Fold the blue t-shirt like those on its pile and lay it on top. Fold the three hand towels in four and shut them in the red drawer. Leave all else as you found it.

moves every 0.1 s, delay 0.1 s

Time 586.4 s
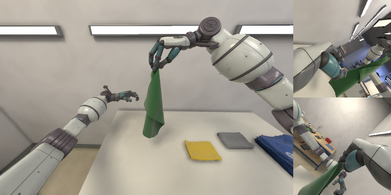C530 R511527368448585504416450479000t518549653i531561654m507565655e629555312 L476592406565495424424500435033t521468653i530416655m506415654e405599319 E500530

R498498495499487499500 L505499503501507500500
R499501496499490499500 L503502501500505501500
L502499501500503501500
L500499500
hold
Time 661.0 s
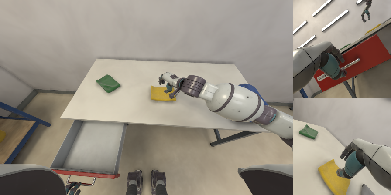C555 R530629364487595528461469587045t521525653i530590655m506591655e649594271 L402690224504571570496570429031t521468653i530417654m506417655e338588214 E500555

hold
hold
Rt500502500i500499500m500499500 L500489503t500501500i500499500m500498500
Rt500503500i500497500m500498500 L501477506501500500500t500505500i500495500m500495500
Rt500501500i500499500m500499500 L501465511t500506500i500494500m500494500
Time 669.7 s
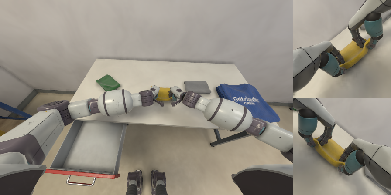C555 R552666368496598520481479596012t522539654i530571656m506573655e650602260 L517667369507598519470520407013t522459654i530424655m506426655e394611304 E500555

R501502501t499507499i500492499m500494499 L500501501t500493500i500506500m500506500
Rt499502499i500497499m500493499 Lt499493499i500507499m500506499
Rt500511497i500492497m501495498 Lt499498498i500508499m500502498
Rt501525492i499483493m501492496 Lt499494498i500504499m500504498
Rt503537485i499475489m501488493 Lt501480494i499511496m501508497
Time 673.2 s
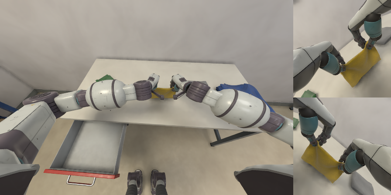C555 R549635367497594533481467593003t523543654i529566656m506567655e653594262 L514636369507594533471534411000t522453654i529430655m505434654e387600307 E500555

hold
hold
hold
hold
hold
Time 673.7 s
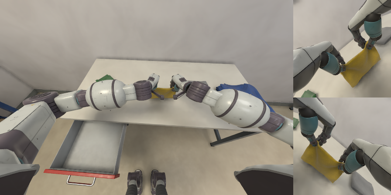C555 R549635367497594533481467593003t523543654i529566656m506567655e653594262 L514636369507594533471534411000t522453654i529430655m505434654e387600307 E500555

hold
hold
hold
R492498497501500500500 L492498497
R483496494 L483496494501500500500
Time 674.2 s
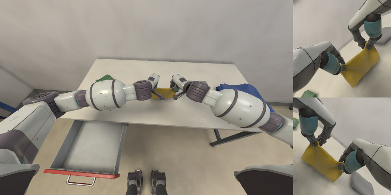C555 R549635367497594533481467593003t523543654i529566656m506567655e653594262 L514636369507594533471534411000t522453654i529430655m505434654e387600307 E500555

R472494490502500500500 L472494490502500500500e473491485
R466493487503500499500 L465493487502500500500e467488480
R462495486 L462495487502500500500e464488476
R462497487501500500500 L462498487e464488473
R462500487501500500500 L462500488501500500500e465486471
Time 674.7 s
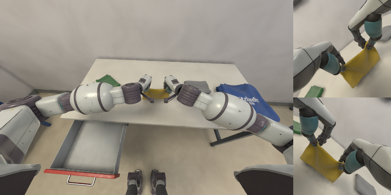C555 R534632362497593536481464591003t523543654i529567656m506567655e645604268 L499633364507593536471536412000t522453654i529430655m505434654e373595299 E500555

R462500488502500499500 L462499489501500500500e465484470
R461500488 L461501488501500500500e466483468
R460500488 L460501488e467481467
R460499489501500500500 L461500488501500500500e469479465
R461501488 L461501488e470478464
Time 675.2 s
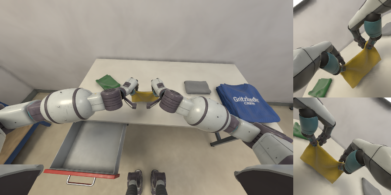C555 R513632355497592538481462591003t523544654i529567656m506567655e628618276 L478632357507592538471538412000t522452654i529430655m505433654e354586282 E500555

R461500487501500500500 L461500488501500500500e472476464
R461501487501500499500 L462500487e474475463
R462500487502500499500 L462500487501500500500e476474462
R463500486 L462500487e478472462
R463501484501500500500 L464501485e481472462
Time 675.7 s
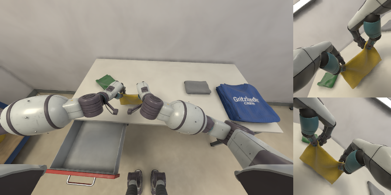C555 R492632349497591540481460590003t523544654i529567656m506567655e607629283 L457632351507591540471540413000t522452654i529430655m505433654e339574262 E500555

R464499484 L465500484501500500500e483471462
R465500482 L465501483e485469463
R465501480 L464501481
R464499479e462511503 L464499479
R464501477e461510502 L464501477
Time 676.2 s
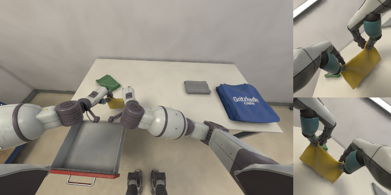C555 R472632340497591541481459589003t523544654i529567656m506567655e586637286 L437633342507591541471541414000t522452654i529430655m505433654e331557241 E500555

R464501476e461510500 L465502476
R465501475e461510498 L465502475
R467502474e464509496 L467502474
R470502473e466508494 L470503473
R473502473e470507492 L473503474
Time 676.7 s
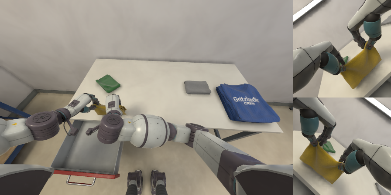C555 R453633327497591541481459589003t523544654i529567656m506567655e565642286 L419633328507591541471541414000t522452654i529430655m505433654e328537222 E500555

R477505473e474507490 L477505474
R480511472499499500500e480508487 L480512472498500500500
R484520472498499500500e487510483 L484521472497500500500
R490528478497500500500e496509482 L489528479496500500500
R494532486497500501500e504508484 L494532486496500500500
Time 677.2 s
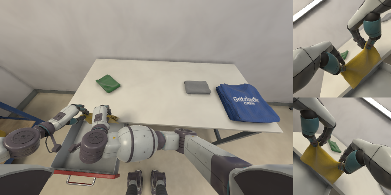C555 R441638312497592540481461590003t523544654i529567656m506567655e553646279 L407639313507592540471540413000t522452654i529430655m505433654e330526210 E500555

R498537492496500501500e510507486 L498536493496500500500
R500538496496500500500e512506487 L500538496496500501500
R500533498497500500500e511504489 L500532498497500501500
R500524499e508503493 L499524499
R500513499 L500513499499500500500
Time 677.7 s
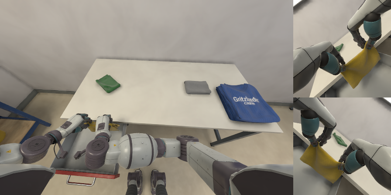C555 R440657307497594534481466592003t523543654i529566656m506567655e556650272 L405657309507594534470534411000t522453654i529430655m505434654e328535217 E500555

hold
L500499500
R501500500499500500500
hold
hold
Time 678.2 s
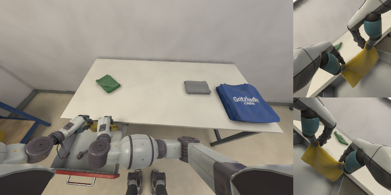C555 R440660307497594534481466592003t523543654i529566656m506567655e557650271 L405661308507594533470534411000t522453654i529430655m505434654e328537219 E500555

hold
hold
hold
hold
hold
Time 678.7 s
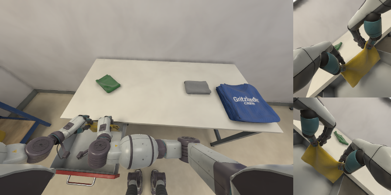C555 R440660307497594533481467592003t523543654i529566656m506567655e558650271 L405661308507594533470534411000t522453654i529430655m505434654e328537219 E500555

hold
hold
hold
R501505500 L501505500
R501510500 L501511500
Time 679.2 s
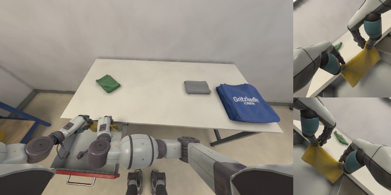C555 R440660307497594533481467592003t523543654i529566656m506567655e558650271 L405661308507594533470534411000t522453654i529430655m505434654e328537219 E500555

R502517500 L502516500
R503520500e509501497 L502519500
R503521499e509500497 L503521499
R502519498e507501496 L503521498
R501519493e506503493 L501520493
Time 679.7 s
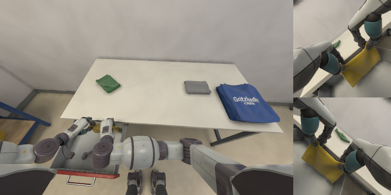C555 R441669307497594533481467592003t523543654i529566656m506567655e561651269 L406669308507594533470534411000t522453654i529430655m505434654e328544224 E500555

R501519488e505504490 L500518488
R500515484e503504489 L499515484
R500513482e501504489 L500513482
R499512482e501504489 L500512482
R499513482e500504489 L499512482
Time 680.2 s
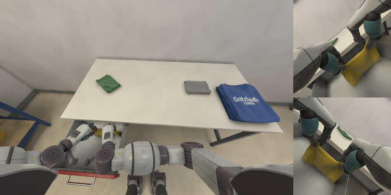C555 R441678300497594533481467592003t523543654i529566656m506567655e563653264 L406679302507594533470534411000t522453654i529430655m505434654e328549226 E500555

R499513482e500504490 L498514482499500500500
R499514483499500500500 L498515484
R499515484 L499515484498500500500
R499515485499500500500 L499515484
R499515485499499500500 L499515485
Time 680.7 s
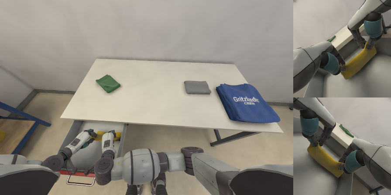C555 R441685291497594533482467593003t523543654i529566656m506567655e562655257 L406686292507595532470533410000t522453654i529430655m505434654e329552227 E500555

R499516484498499500500 L499516485498500501500
R500516484498500500500e500502492 L499516486
R500516486498500500500e499501493 L499516485498500500500
R499515486498500500500e499502491 L499515484498500500500
R499515484498500500500e499503490 L499514485498500500500
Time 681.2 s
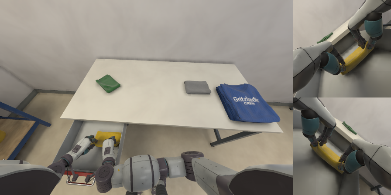C555 R440694282497595530481470593003t523543654i529566656m506567654e562656252 L405695284507595529470530409000t522453654i529431655m505434654e329558229 E500555

R499513483497500500500e499503490 L499514484497500500500
R499511483497500501500e500502490 L500512483497500500500
R499509486498500501500 L499509485497500501500
R500507489498500500500 L499506489
L499503495
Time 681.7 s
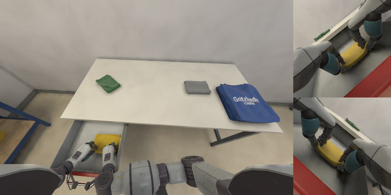C555 R440701274496596526481474595003t523543654i529566656m506567654e562658247 L405701275507597525470526408000t522453654i529431655m505434654e330561229 E500555

R500501499
hold
hold
R500500499 L500500499t504463483i500524489
R500500498t502526490i500484493m500496497 L500500498t503475489i500514493m501503497
R500499497t499503497i501506498m500510499 L500500498t500500497i500496498m500489499
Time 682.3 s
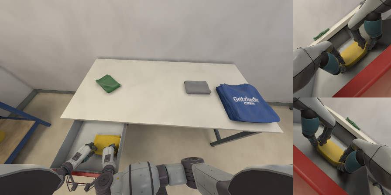C555 R440702272496597525481475595003t523543654i529566656m506567654e562658246 L405702274506597525470525408000t522453654i530431655m506434654e330561229 E500555

Rt498486499i500518500m500515499 L500500498499500500500t498517500i499483500m500481500
R500500498t498483500i499520500m500518500 L500500498t499521500i500482500m500482501
R500500498499500500500t498482501i499518499m500516501 L500499498t499520500i500484500m500486501
R500500497t500493500i500507499m500508501 L500499497t500508500i500494500m500495500
R500499497t500499500m500502501 Lt500501500i500500501m500499500
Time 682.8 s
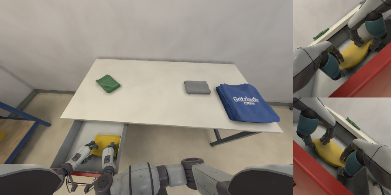C555 R440701271496597524481475595038t521528653i529587655m506587654e562658245 L405702273506597524470525408039t521471653i530412654m506413654e330561229 E500555

Ri501499500m500499500 L500500498
R499500498 L500500498499499500500i500502500
R499500498499500500500t500501500m500499500 L500500497t500499500
R500500498 L500499498
hold
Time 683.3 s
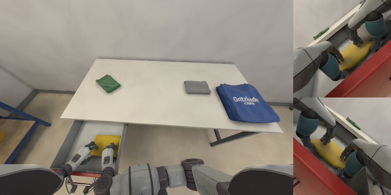C555 R439701270496597524481476595041t521527653i530589654m506589654e562658244 L405702271506597523471524407040t521473653i530412655m506412654e330561228 E500555

R500500499
L500500500
hold
R500499500 L500499500
R500493499 L500494499
R500486498499500500500e499499503 L500486498499501500500
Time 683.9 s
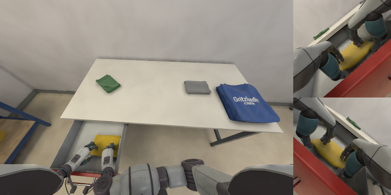C555 R439701269496597523481476595040t521527653i530589654m506588655e562658244 L405701271506597523471524407040t522472653i530412655m506412654e330560228 E500555

R500478498e498499505 L500478498
R500472500e497500504 L500472500499500500500
R500470502e496500504 L500470502
R500470505501500500500e495499506 L500470505501500499500
R500471509e495500501 L501471509502500499500
